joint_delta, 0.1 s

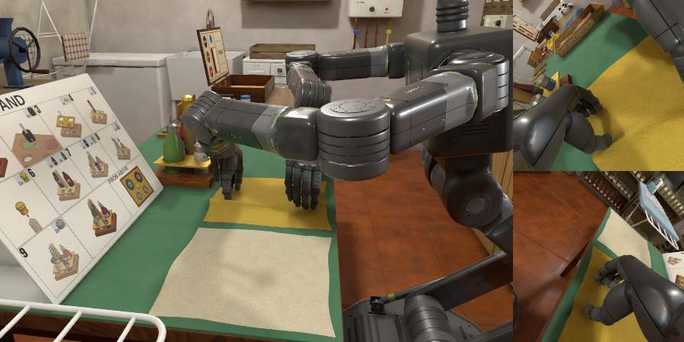R joints 94 1 -95 101 73 -49 18, 332 200 15, 0 1 -100, 5 100 1, 47, tips 15 15 124, 21 77 125, 4 77 125, -13 77 122, -28 79 109. L joints 88 49 -84 87 116 -68 -63, 512 186 15, 0 -1 -100, 5 100 -1, 46, tips 15 -16 124, 21 -77 125, 4 -76 125, -13 -77 122, -28 -79 109. Torso joints 193. Base. Camera 330 1013 385, 14 -92 -36, -99 -15 0

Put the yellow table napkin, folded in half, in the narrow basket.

R503500503501504497500493t501507500i500497500m500499500r500494500l500494500 L504501501501500495504492t500492499i500504499m500502499r500506500l500506500 B500500500
